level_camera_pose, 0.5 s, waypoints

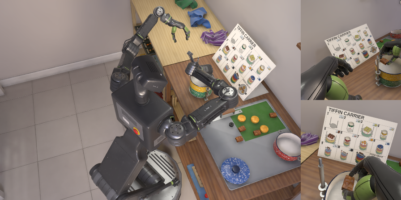R 289 1323 1213, -1 90 44, 97 -9 21, 20, tips 15 23 124, 15 71 125, 6 44 64, -10 42 57, -21 41 52. L 154 1217 1407, 19 89 -42, -98 18 -6, 60, tips 15 -9 125, 21 -85 125, 4 -84 125, -12 -85 122, -27 -87 109. Base. Camera 2286, -3 80 60, 100 4 0
R572831553499590544597491521020t500500500i500500500m500500500r500500500l500500500 L539804602519589458402518494060t500500500i500500500m500500500r500500500l500500500 B500500500

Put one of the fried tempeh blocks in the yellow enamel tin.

R573841556499590544597491521005t501507499i501494499
